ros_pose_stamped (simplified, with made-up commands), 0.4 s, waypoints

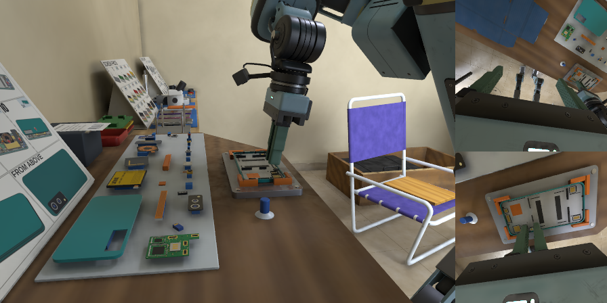R 392 -241 41, 16 -4 -99, -25 -97 0, 12. L 500 73 284, 0 0 -100, 0 -100 0, 110. Base. Camera 669 261 226, -33 -90 -30, -94 35 -1
right_pose: {position: {x: 0.3920, y: -0.2408, z: 0.0406}, orientation: {x: 0.988, y: -0.126, z: 0.084, w: 0.010}}
right_gripper: {position: 0.0121}
left_pose: {position: {x: 0.5000, y: 0.0727, z: 0.2841}, orientation: {x: 1.000, y: 0.000, z: 0.000, w: 0.000}}
left_gripper: {position: 0.1100}
base: {forward: 0.0000, left: 0.0000, turn_left: 0.000}

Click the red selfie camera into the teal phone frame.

right_pose: {position: {x: 0.3981, y: -0.2675, z: 0.0632}, orientation: {x: 0.995, y: -0.065, z: 0.078, w: 0.011}}
left_pose: {position: {x: 0.4999, y: 0.0726, z: 0.2841}, orientation: {x: 1.000, y: 0.000, z: 0.000, w: 0.000}}
base: {forward: 0.0000, left: -0.0001, turn_left: 0.000}
